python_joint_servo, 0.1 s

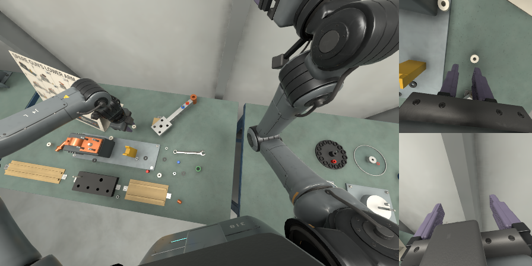R joints 44 5 -5 135 8 -98 -1, 539 -240 569, 99 0 -14, 0 -100 0, 94. L joints 96 40 -116 91 -70 -1 30, 524 286 85, 4 9 -100, 93 -35 1, 29. Torso joints 477. Base. Camera 211 -11 721, 30 -7 -95, -21 -98 0
right.servo_j([0.773, 0.088, -0.084, 2.364, 0.136, -1.704, -0.016])
right.gripper.move(0.094)
left.servo_j([1.672, 0.692, -2.021, 1.591, -1.229, -0.018, 0.531])
left.gripper.move(0.029)
torso.move(0.477)
base.move(0.000, 0.000, 0.000)

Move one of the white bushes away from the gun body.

right.servo_j([0.771, 0.090, -0.085, 2.365, 0.136, -1.704, -0.014])
left.servo_j([1.758, 0.763, -2.025, 1.794, -1.267, 0.005, 0.647])
left.gripper.move(0.033)
